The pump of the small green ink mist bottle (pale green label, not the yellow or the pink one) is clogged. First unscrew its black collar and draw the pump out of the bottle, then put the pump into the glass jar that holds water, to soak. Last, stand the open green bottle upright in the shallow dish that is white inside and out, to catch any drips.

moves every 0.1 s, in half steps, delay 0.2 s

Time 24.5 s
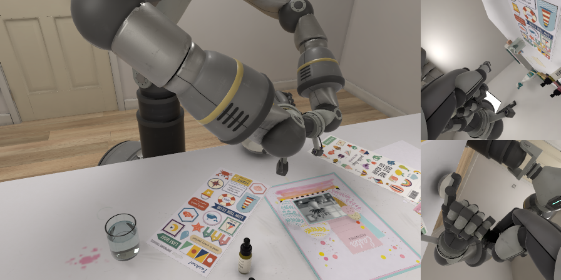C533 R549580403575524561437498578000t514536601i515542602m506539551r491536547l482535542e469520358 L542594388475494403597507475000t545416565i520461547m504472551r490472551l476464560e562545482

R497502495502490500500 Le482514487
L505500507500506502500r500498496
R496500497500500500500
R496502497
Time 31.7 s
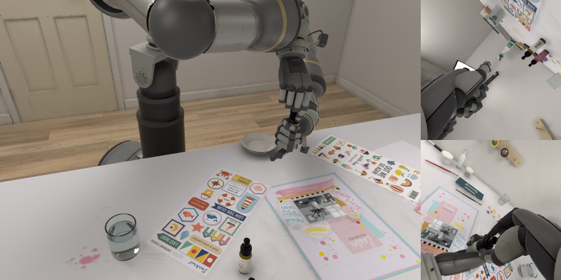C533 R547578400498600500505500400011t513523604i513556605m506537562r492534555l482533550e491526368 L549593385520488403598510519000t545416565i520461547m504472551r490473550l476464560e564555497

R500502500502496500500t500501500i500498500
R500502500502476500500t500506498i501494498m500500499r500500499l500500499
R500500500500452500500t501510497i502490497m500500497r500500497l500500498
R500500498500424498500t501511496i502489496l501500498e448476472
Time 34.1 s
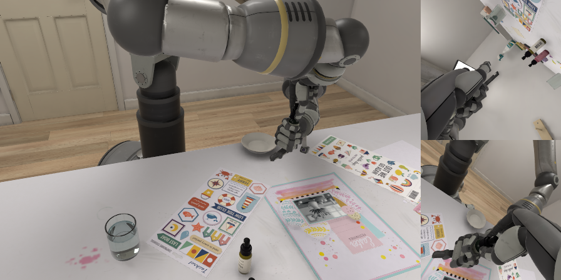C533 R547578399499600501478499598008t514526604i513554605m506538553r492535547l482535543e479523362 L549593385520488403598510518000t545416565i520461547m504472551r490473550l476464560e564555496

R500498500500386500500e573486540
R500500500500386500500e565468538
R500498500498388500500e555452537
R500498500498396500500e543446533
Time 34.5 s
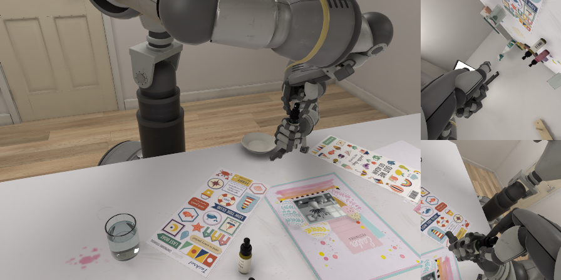C533 R547578400499600502414499551008t513526604i513554605m506538553r492535547l482535543e495521369 L549593385520488403598510518000t545416565i520461547m504472551r490473550l476464560e565555497

R498498500498414502500
R500500500500440502500
R500500500500470500500e507490505
Rt499510497i502488496r499501500
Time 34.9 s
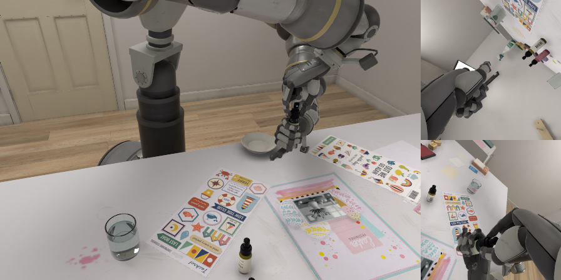C533 R547578400498600501401499485008t513526604i513554605m506538553r492535547l482535543e504512376 L549593385520488403598510518000t545416565i520461547m504472551r490473550l476464560e564555496

R500498500498498500500
hold
Rt499507499i501492498
Rt500502500i500498500
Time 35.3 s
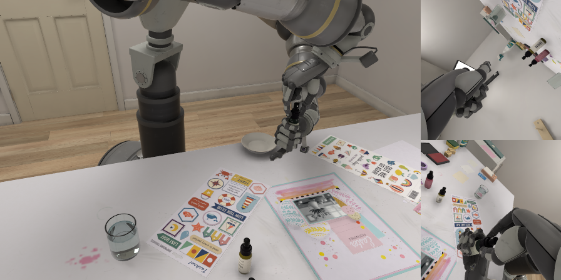C533 R547578400498600501403499477008t513525604i513554605m506538553r491536547l482535543e504511376 L549593385520488403598510519000t545416565i520461547m504472551r490473550l476464560e564555497

Rt501500500i500501500
hold
Rt500499500i500501500
hold
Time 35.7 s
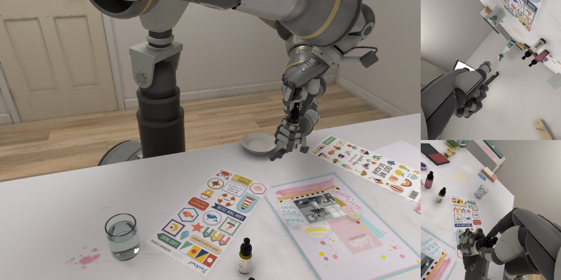C533 R547578400498600500403498477010t513524604i512555606m506538553r491536547l482535543e504511376 L549593385520488403598510519000t545416565i520461547m504472551r490473550l476464560e564555497

Rt499496500i500503500
Rt499494500i500506500m500499503r501498502l500499503
Ri500505500m500498506r500499503
Rm500498506r500499506
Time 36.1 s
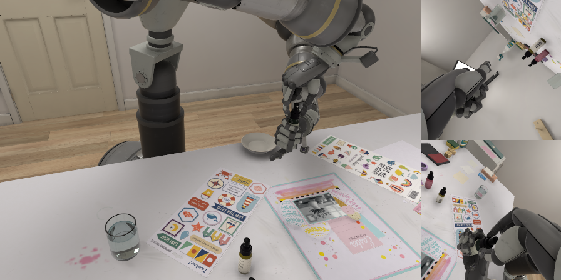C533 R547578400498600500403498477012t513523605i512557606m506538553r491536547l482535543e504511376 L549593385520488403598510519000t545416565i520461547m504472551r490473550l476464560e564555497

Rm499500505r500499504l501499504
Rm499500504r500500502l500499503
Rr500500502l500500502
R500498500i500499500m500500502l500500501
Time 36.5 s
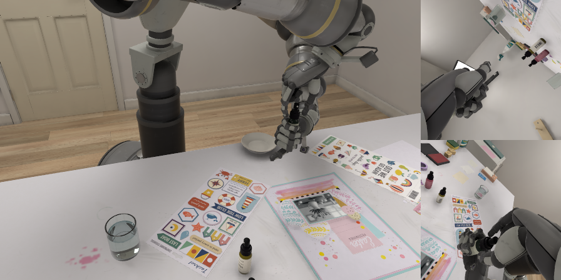C533 R547578400498600500403498477019t512518604i512562606m506536559r492534552l482534546e504511376 L549593385520488403598510519000t545416565i520461547m504472551r490473550l476464560e564555497

R500498500500508500500
R500500500500528500500m500501501r500500502
R500502500500552500500l500500501
R500500500500580500500e482512485
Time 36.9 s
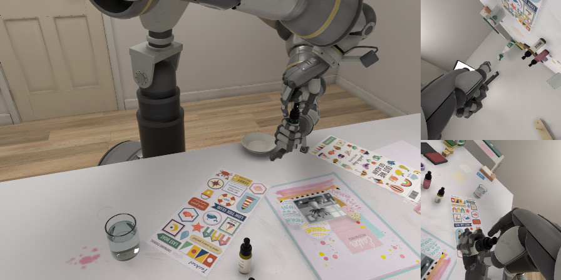C533 R547577400498600500402498479019t512518604i513561606m505536562r492534554l482534549e504511376 L549593385520488403598510519000t545416565i520461547m504472551r490473550l476464560e564555497

R500500500498600500500
R500500500498608500500l501499501e458510469
R498502500500610500500
R500500498498610500500e435502460
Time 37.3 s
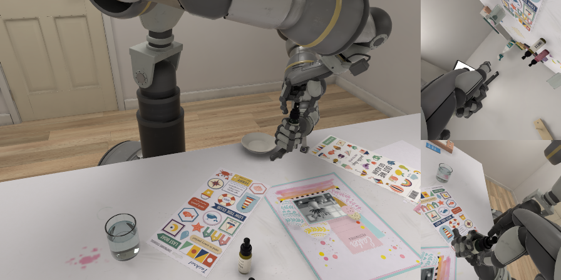C533 R547577400499600500406499533019t512518604i513561606m505537562r492534556l481534550e501513373 L549593385520488403598510519000t545416565i520461547m504472551r490473550l476464560e564555497

R498500500498610502500
R500498500500610502500e421494461
R500500500500610500500
R500500498498610500500e415484471
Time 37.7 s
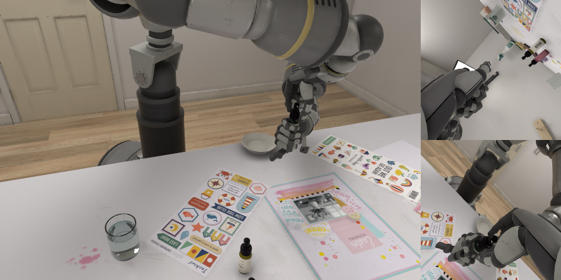C533 R547578400499600500459500591019t512518604i513561606m505537562r492534556l482533550e487514365 L549593385520488403598510519000t545416565i520461547m504472551r490473550l476464560e564555497

R498500500498606500500
R500498502498594500500
R502500502500584500500e458462494
R502500500500574500500
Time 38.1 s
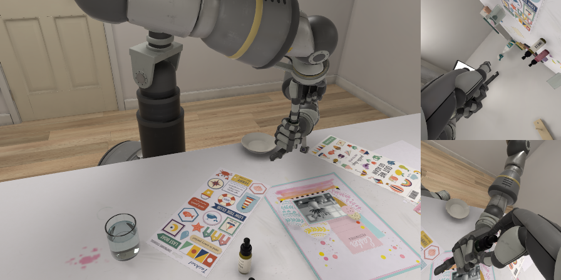C533 R547578399498600500546501589019t512518604i513561606m505537562r492534556l482533550e470511358 L549593385520488403598510519000t545416565i520461547m504472551r490473550l476464560e565555497

R500500498500564500500e489450504
R500500500500558500500e495462505
R500500502500556500500e494488501
R500500502500558502500
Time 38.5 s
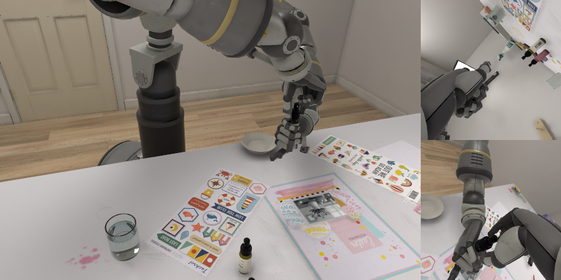C533 R547578399498600500584501555019t512518604i513561606m505537562r492534556l482533550e464503358 L549593385520488403598510519000t545416565i520461547m504472551r490473550l476464560e565555497

R500500498498562502500
R502498498498564500500
R502500500498568498500
R502500498498582500500
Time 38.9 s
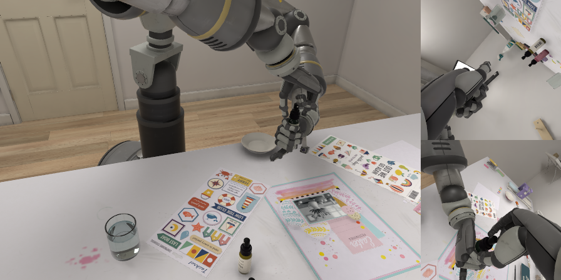C533 R547578400497600500599502515019t512518604i513561606m505537562r492534556l482533550e463502358 L549593385520488403598510519000t545416565i520461547m504472551r490473550l476464560e565555497

R502500498498598500500e557514511
R502500500498606500500
R502498502498610500500e593508529
R500500500498612500500
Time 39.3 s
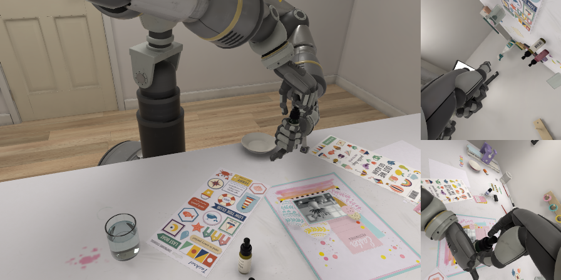C533 R547577399498600500588502453019t512518604i513561606m505537562r492534556l482533550e469507359 L549593385520488403598510519000t545416565i520461547m504472551r490473550l476464560e565555497

R500500498498608500500e587514538
R498502500498590502500
R500500500498566502500
R500500500498538500500
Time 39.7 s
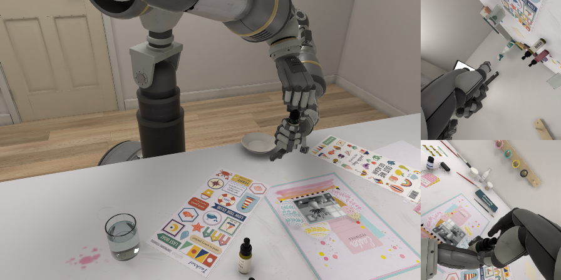C533 R547577400499600501529501404019t512518604i513561606m505537562r492534556l482533550e488509365 L549594385520488403598510519000t545416565i520461547m504472551r490473550l476464560e564555497

R500500500500514500500
hold
hold
Rt500502500i500497500
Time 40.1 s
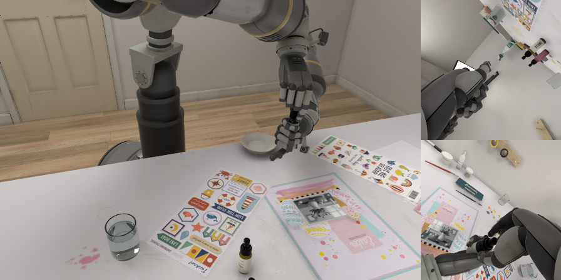C533 R547577400499600500505501400019t512518604i513561606m505537562r492534556l482533550e494512368 L549593385520488403598510519000t545416565i520461547m504472551r490473550l476464560e565555497

Rt500505500i500494500
Ri500494500
Rt500505500i500493500
Rt500504500i500493500
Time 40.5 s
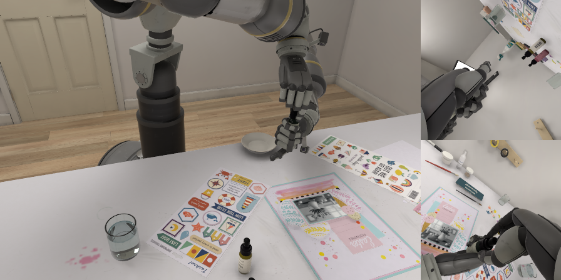C533 R547577400498600501505501400014t512521605i513558606m505537562r492534556l482533550e494512368 L549593385520488403598510519000t545416565i520461547m504472551r490473550l476464560e565555497

Rt500504500i501493500
Rt500503499i501495498
Rt501507498i502491497m500500498r500500498l500500498
Rt501512496i502488495m500500497
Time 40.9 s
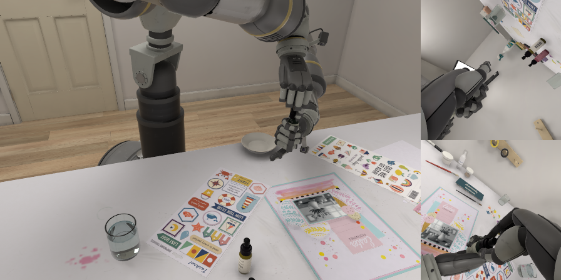C533 R547577400498600501506501400010t512523605i513553607m505537562r492534556l482533550e494512368 L549593385520488403598510519000t545416565i520461547m504472551r490473550l476464560e565555497

Rr500500497l501500498
Rt501513497i502487496m500500497l501500498
R500500502r500500498
Rm500500497r500500498l500500498
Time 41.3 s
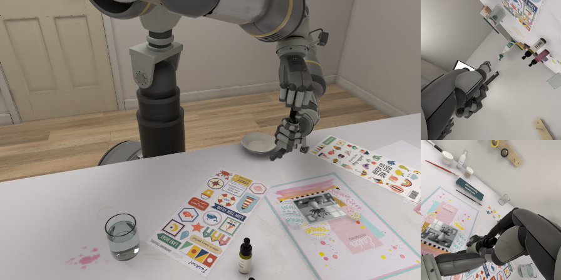C533 R547578399498600501506501400008t513524604i513552605m505537560r492534554l482533548e494512368 L549593385520488403598510519000t545416565i520461547m504472551r490473550l476464560e565555497

Rr500500498l500500498
R500502500500498500500
R500502500500480500500i501486495m500500498r500500498l500500498
R500500500500456500500e474484486
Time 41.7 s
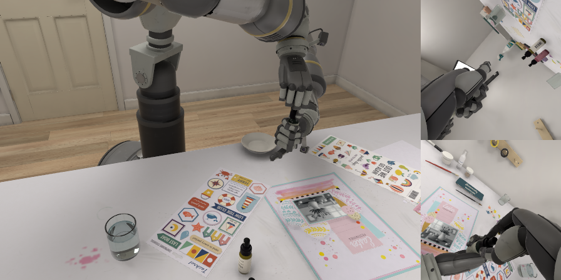C533 R547578400498600500506501400008t513525605i514553606m505537557r492534551l482533546e494512368 L549593385520488403598510519000t545416565i520461547m504472551r490473550l476464560e565555497

R500500500502426500500
R500500500502404500500m500500498r500501498l500501499e427480464
R498500500502392500500
R498498500502390498500e404488467
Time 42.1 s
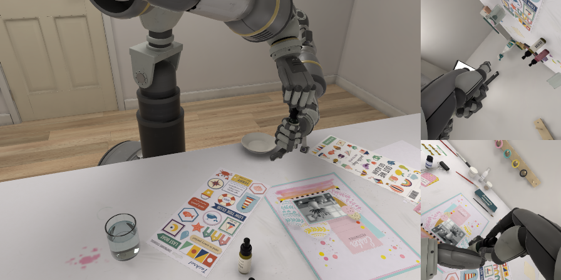C533 R547578400498600500545501410008t513524605i513552605m505537555r492534549l482533544e488509366 L549593385520488403598510519000t545416565i520461547m504472551r490473550l476464560e564555497

R500500500502390498500
R500500500502392500500e424486482
R500500500502406500500e453474493
R500500498502424500500
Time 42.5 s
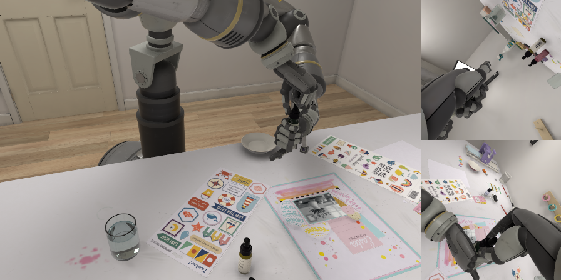C533 R547578400498600500592502461008t514524605i513552605m505537553r492535548l482534543e470507359 L549593385520488403598510519000t545416565i520461547m504472551r490473550l476464560e564555497

R500500500502432500500t499512496i502487496m500501499r500501499l500501499e495466505
R500500500502438500500
R500500498502444498500e504490503
R502502498500446498500e499524496
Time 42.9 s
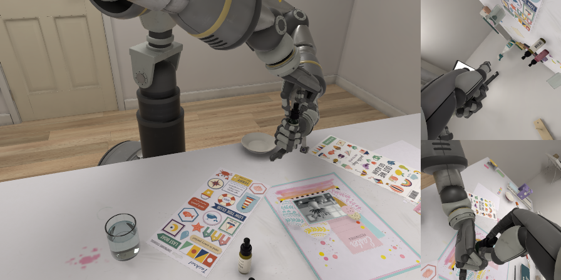C533 R547577400498600500596502527008t513524604i513552606m505538553r492535547l482534543e463501358 L549593385520488403598510519000t545416565i520461547m504472551r490473550l476464560e564555497

R500500498500446500500e493546491
R500498500500442500500
R500500500502432500500
R502500500502424500500
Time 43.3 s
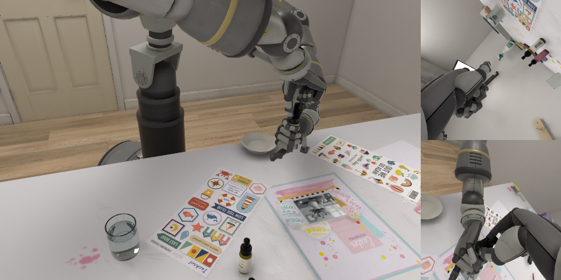C533 R547577400498600500579501561009t513524604i513552606m505538553r492535547l482535543e463504358 L549593385520488403598510519000t545416565i520461547m504472551r490473550l476464560e565555496

R500500500502414500500e547528509
R500500500502400500500
R500500502502390500500e579518524
R500500502502388500500
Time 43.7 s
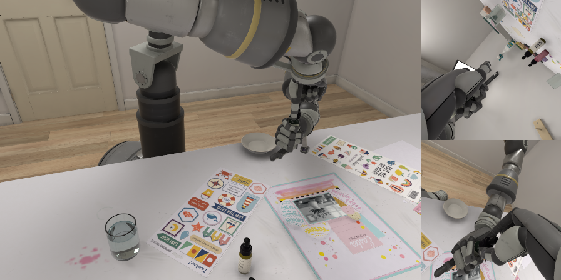C533 R547577399498600500541500591008t513525604i513552606m505538553r492535547l482535543e469511358 L549593385520488403598510519000t545416565i520461547m504472551r490473550l476464560e565555496

R500498500502388500500e586506536
R500500500500388500500
R502498500500388500500e576496542
R500498500500388500500
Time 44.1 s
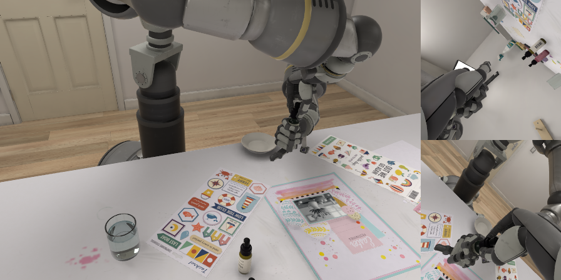C533 R547577400499600501453498588008t513525604i513553606m505538553r492535547l482535543e486514364 L549593385520488403598510518000t545416565i520461547m504472551r490473550l476464560e564555496

R500498500500388500500e555488539
R500500500500388500500
R500498500498400500500e531484525
R500500500498422500500
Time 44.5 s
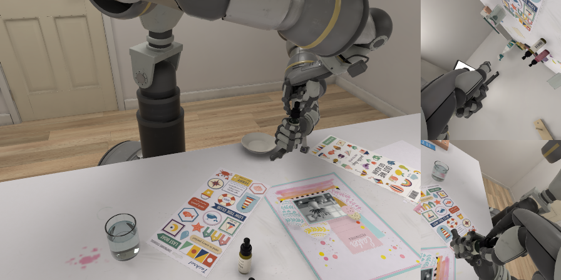C533 R547577400499600502404498527008t513525604i513553606m505538553r492535547l482535543e500513372 L549593385520488403598510518000t545416565i520461547m504472551r490473550l476464560e565555497

R502496500498450500500
R502494500500478500500e507482507
R502488500500494500500
R500484500e501476504
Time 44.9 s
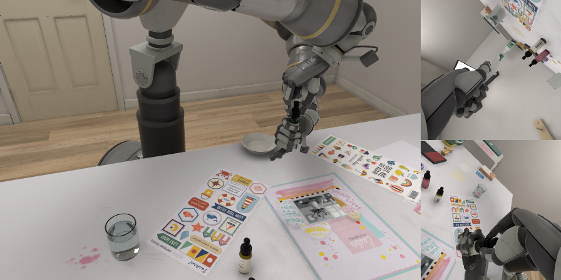C533 R547577400498600501402499480008t512525604i513553606m505538553r492535547l482535543e504511376 L549593385520488403598510518000t545416565i520461547m504472551r490473550l476464560e564555497

R500488500e502480502
hold
hold
hold
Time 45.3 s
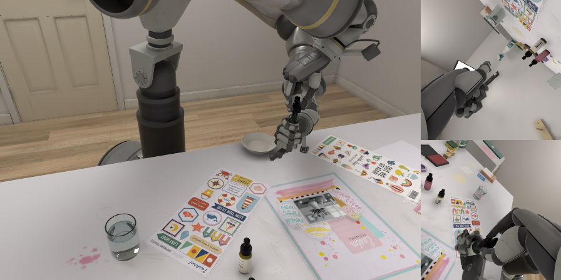C533 R547574400498600501403499477008t512525604i513553606m505538553r492535547l482535543e505506377 L549593385520488403598510518000t545416565i520461547m504472551r490473550l476464560e564555496

hold
R500478500
R502458500
R502444500
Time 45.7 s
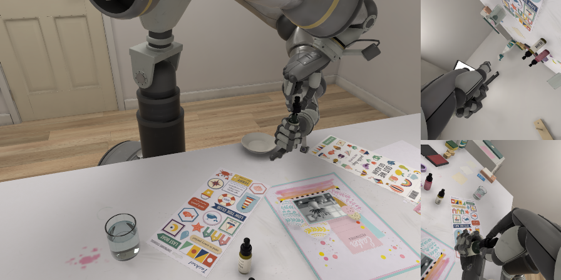C533 R547574400498600501403499477008t512525604i513553606m505538553r492535547l482535543e505506377 L549593385520488403598510518000t545416565i520461547m504472551r490473550l476464560e565555497

R496444499500502500500e490458500
R474454486500516500500e471450489
R445468473500534500500e444464467
R421484461498550500500e419486449
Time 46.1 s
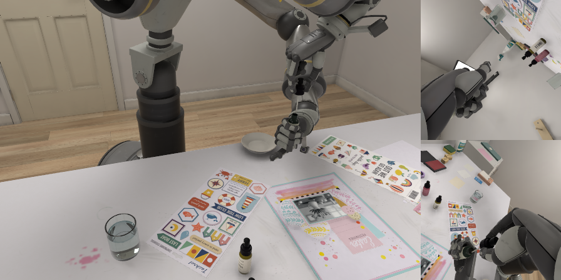C533 R547563399499600500402499479008t512525604i513552606m505538552r492535547l482535543e503500376 L549593385520488403598510519000t545416565i520461547m504472551r490473550l476464560e565555497

R409498458498558500500e402500442
R405504457500562500500e389506444
R405506457500562498500e382510451
R405510457500562500500e373522458
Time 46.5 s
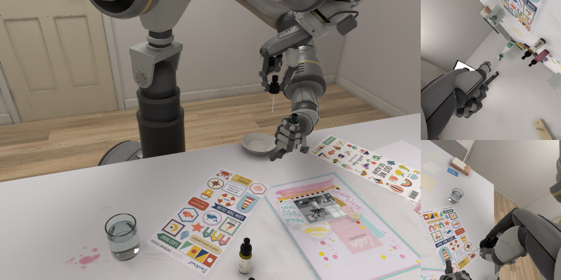C533 R530560391499600500401499516008t512525604i513552606m505538552r492535547l482535543e487496367 L549593385520488403598510519000t545416565i520461547m504472551r490473550l476464560e564555497

R407514457500560500500
R408520455500560500500
R408522455500560500500
R407524457500560502500
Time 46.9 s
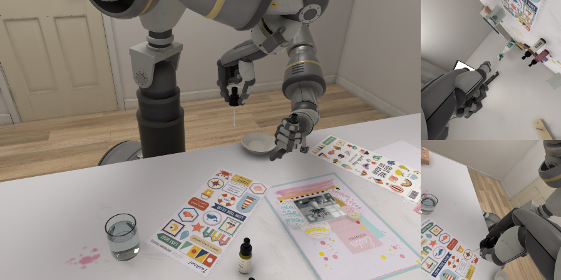C533 R512562383500600500416500554008t512525604i513552606m505538552r492535547l482535543e461500358 L549593385520488403598510519000t545416565i520461547m504472551r490473550l476464560e564555497

R409526458500558502500
R411534460500556500500t502511497r499501500
R413542460500556500500
R417550461500554502500
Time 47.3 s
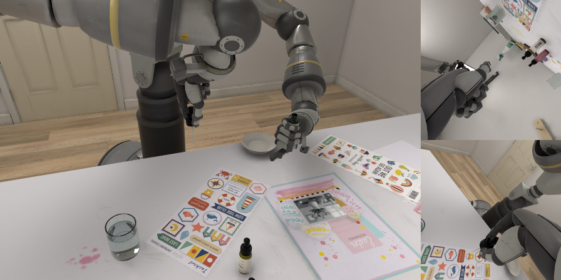C533 R492567374500600500447500585008t512525604i513552606m505538552r492535547l482535543e432509358 L549593385520488403598510519000t545416565i520461547m504472551r490473550l476464560e564555497

R419554461500552502500
R421556463498552500500
R420556465498550500500
R430558469500544500500e441528541
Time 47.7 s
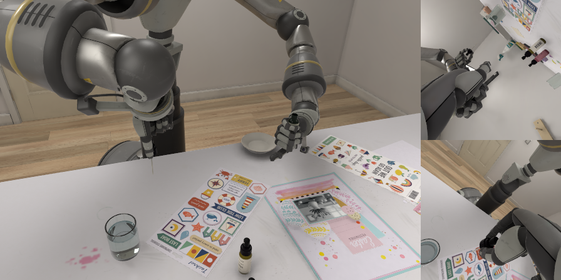C533 R472579364500600500490500600008t512524604i513552606m505538552r491536547l482535543e410518367 L549593385520488403598510519000t545416565i520461547m504472551r490473550l476464560e564555497

R443562473500538500500
R467558481498524500500
R483548491
R496526499500502500500
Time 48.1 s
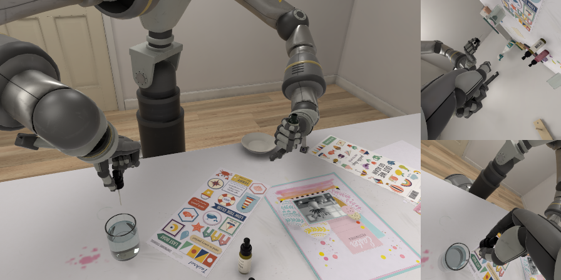C533 R460590358500600500519500598008t512524604i513552606m505538552r491536547l482535543e397524376 L549593385520488403598510519000t545416565i520461547m504472551r490473550l476464560e565555497

R500508500
hold
hold
hold
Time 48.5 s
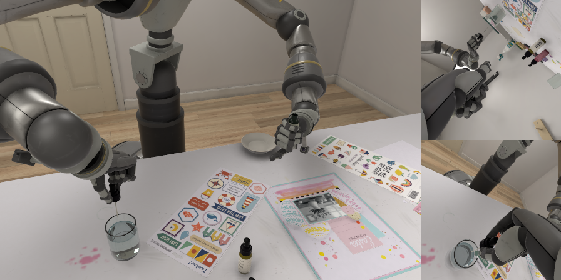C533 R457596357500600500524500597008t512524604i513552606m505538552r491536547l482535543e397524376 L549593385520488403598510519000t545416565i520461547m504472551r490473550l476464560e565555497

hold
R499518496e514486490
R499538492e523478479
R499552494e530480474
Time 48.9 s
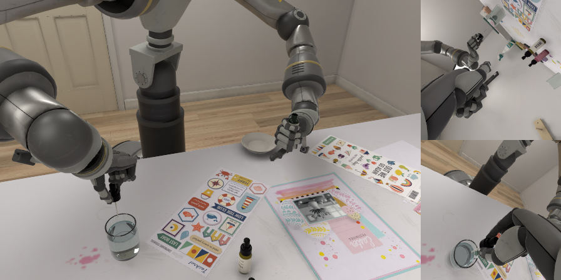C533 R457597357500600500524500597008t512524604i513552606m505538552r491536547l482535543e397524376 L549593385520488403598510519000t545416565i520461547m504472551r490473550l476464560e565555497

R500556498e533486473
R500552500e532488475
R500544500e530492478
R500534498e525496484
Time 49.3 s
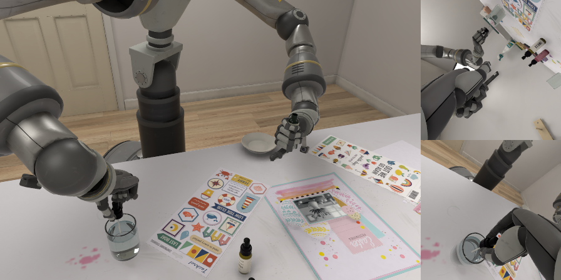C533 R457606356500600500524500597008t512524604i513552606m505538552r491536547l482535543e403520371 L549593385520488403598510519000t545416565i520461547m504472551r490473550l476464560e564555496

R500526500
R500514500
hold
hold
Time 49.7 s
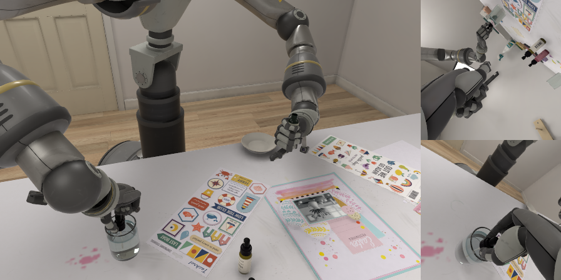C533 R457614356500600500524500597008t512524604i513552606m505538552r491536547l482535543e409519367 L549593385520488403598510519000t545416565i520461547m504472551r490473550l476464560e565555497

Rt501509498i502489497
Rt500503499i500496499
Rt500499500i500501500
hold
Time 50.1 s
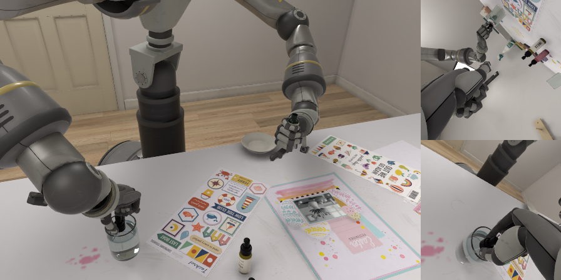C533 R457615356500600500524500597009t512524604i513552606m505538552r491536547l482535543e410519367 L549593385520488403598510519000t545416565i520461547m504472551r490473550l476464560e565555497

Ri500501500
Rt500499500i500501500
Rt500497500i499503500
Rt501495500i500504499
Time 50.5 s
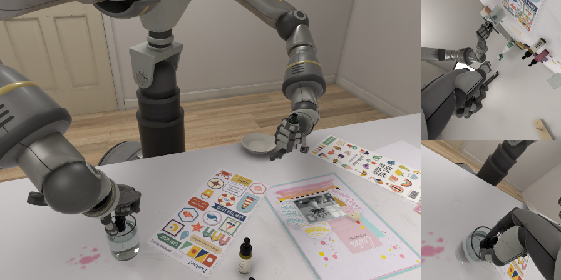C533 R457615356500600500524500597011t512523604i513555606m505538552r491536547l482535543e410519367 L549593385520488403598510519000t545416565i520461547m504472551r490473550l476464560e565555497

Ri500502500
Rt500495500i500501500
hold
R500488500t500497500
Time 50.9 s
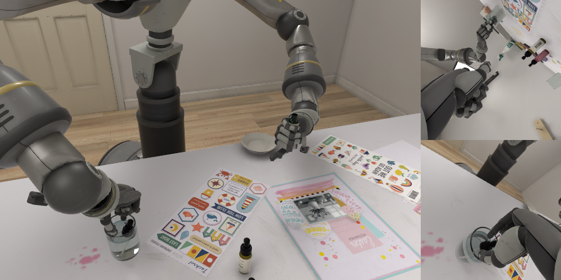C533 R457615356500600500524500597016t513520604i512558606m505538552r491536547l482535543e410519367 L549593385520488403598510519000t545416565i520461547m504472551r490473550l476464560e565555497

R500474500
R500460500t500500501i500501500m500499502r500500501l500500501
R500456500t500502501m500499505r500498503l500499503
R500462500t500504500m500498506r501497504l500498505
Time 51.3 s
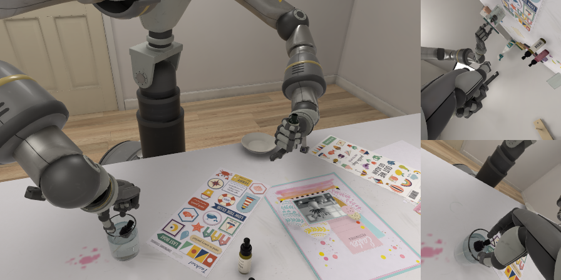C533 R457611356500600500524500597019t512517604i512558606m505538553r491536547l482535543e408518368 L549593385520488403598510519000t545416565i520461547m504472551r490473550l476464560e565555497

R500474500m500499505r500500504l500499503
R500486500i500499500m500501503r500500503
Rm500501503r500500502l501500501
Rm500500502r500500502
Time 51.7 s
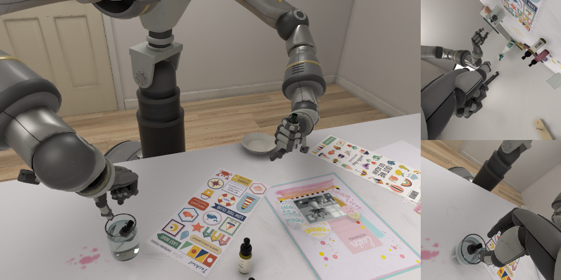C533 R457604356500600500524500597015t513520604i512559606m505536559r492534552l481533547e403518371 L549593385520488403598510519000t545416565i520461547m504472551r490473550l476464560e565555497

Rm500500502r500500502l500500501
Rl500500501
Rt500496501i500504500m500500504l500500501
Rt500487502i501514501m499503518
